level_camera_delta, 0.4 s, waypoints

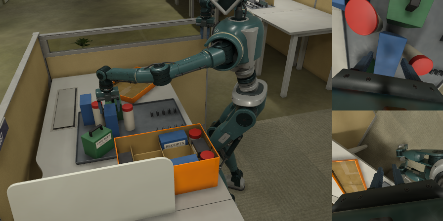R 219 630 1861, -1 100 1, 92 1 -38, 26. L -323 812 1316, -2 100 1, 98 1 20, 78. Base. Camera 949, -2 53 85, 100 4 0

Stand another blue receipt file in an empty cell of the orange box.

R500500500 L500500500500500500490 B500500500
